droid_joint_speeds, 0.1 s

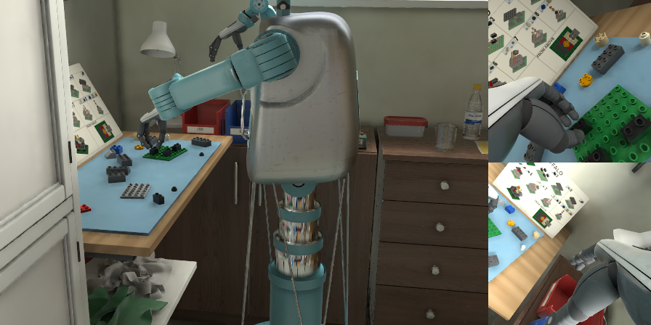R joints -9 59 66 131 82 -109 13, 300 -468 284, 0 0 -100, 100 0 0, 96, tips 15 -12 123, 21 106 124, 4 106 125. L joints 72 -8 -89 75 30 -78 76, 482 -142 47, 1 0 -100, -98 22 -1, 16, tips 15 -31 124, 21 -62 125, 4 -62 125. Torso joints 333. Base. Camera -113 1632 557, 16 -94 -29, -99 -17 0

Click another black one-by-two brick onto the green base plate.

[0.00, -0.01, 0.00, 0.01, -0.01, 0.00, 0.00, 0.00, 0.000, 0.000, 0.000, 0.000, 0.000, 0.000, 0.000, 0.000, 0.000, 0.38, 0.03, 0.18, 0.27, 0.35, -0.33, -0.03, 0.80, -0.001, 0.015, 0.000, 0.000, -0.011, 0.000, 0.000, -0.020, -0.001, 0.003, 0.000, 0.000, 0.00]
